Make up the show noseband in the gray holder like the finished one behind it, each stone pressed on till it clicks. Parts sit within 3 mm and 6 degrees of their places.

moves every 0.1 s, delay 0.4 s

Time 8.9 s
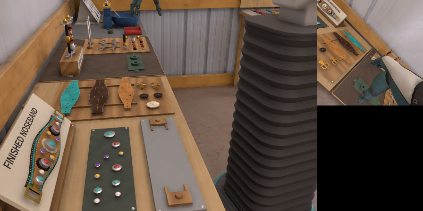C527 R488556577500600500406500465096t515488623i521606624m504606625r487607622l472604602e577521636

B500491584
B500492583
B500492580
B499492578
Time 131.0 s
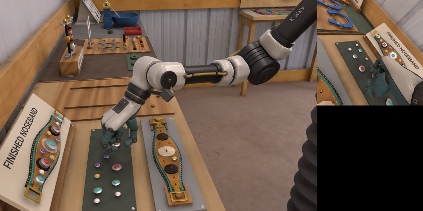C527 R473614411498600498419497441010t517529607i518565607m507544574r490541566l479539560e572567449

R502498500
hold
R501500499
R501507499
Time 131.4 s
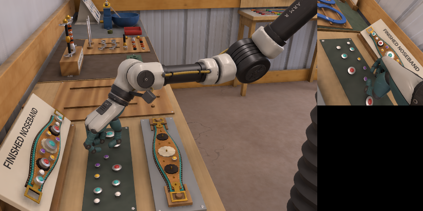C527 R465616412498600498419497441011t517529607i518565607m507544574r490541566l479539560e563563443

R501514500
R501516500
R501513500
R502508499
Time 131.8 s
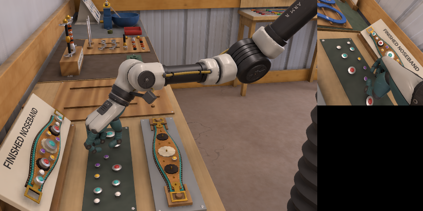C527 R465616412497600498419497441011t517529607i518565607m507544574r490541566l479539560e563563443

hold
R502499500501500500500
R501498500t500505500i500495501
hold
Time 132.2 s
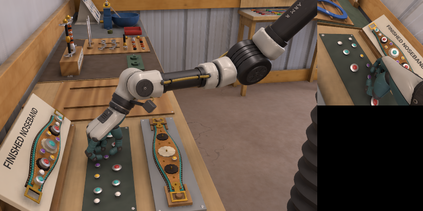C527 R465623412497600498419497441011t517529607i518565607m507544574r490541566l479539560e563564440

Ri500495500
Ri500494500
Rt500501500i501494500
Rt500498499i500499499
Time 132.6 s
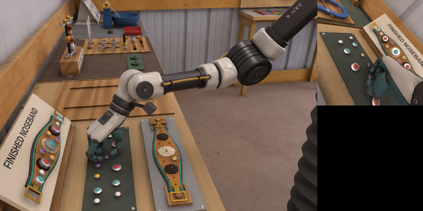C527 R465623412498600499419497441007t517531607i518563608m507544574r490541566l479539560e563564440

Rt501501498i501498497m500500499r500500499l500500499
Rt501505497i501496496m500500497r500500497l501500497
Rt501507497i501494497
Rm500500497r500500497
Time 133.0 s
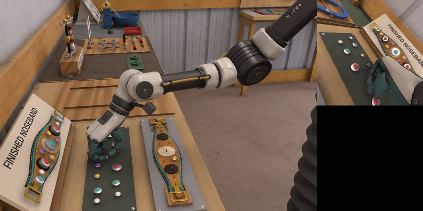C527 R465623412497600499419497441003t517533607i518558609m507544574r490541566l479539560e563564440

Rm500500497r500500497l501500497
Rt500503499i501496499m500500497
Rt500502499m500500497r499500497
Rm500500497r499500497l500501498
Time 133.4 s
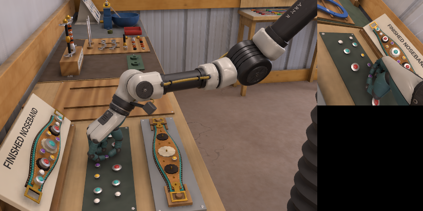C527 R465623412498600499419497441002t518534606i518558607m507544572r490541563l479539557e563564440

Rm500500497r500501498
Rr500501499l500501499
hold
hold
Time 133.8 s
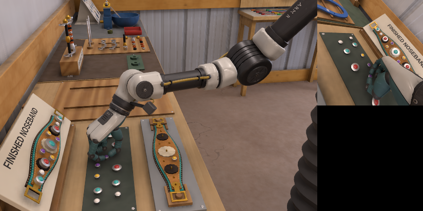C527 R465623412498600499419497441002t518534606i519558608m507544568r490540560l480539555e563564440

R502498501
hold
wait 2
R501488499
R502477499
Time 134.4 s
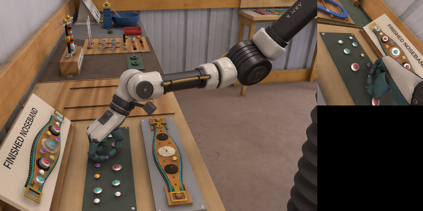C527 R465623412498600499419497441002t518534606i519558608m507544565r490541559l479540553e563564440

R507471498500498500500
R516475496500497500500
R531484493500495500500
R543492490500492500500
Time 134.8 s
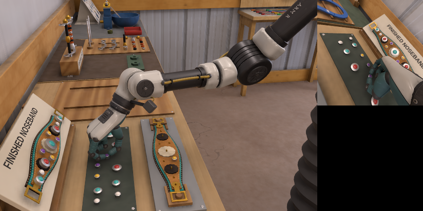C527 R465621412498600499419497441002t518534606i519558608m507544565r490541559l479540553e563564441

R552497488499490500500t500503498i500495497r500501499l500501499
R554498488499490500500t500504498m500501499
R554499488500490499500t500505498i501494497m500501498r500501498
R551499488500490499500t500506497i501493496l500501499
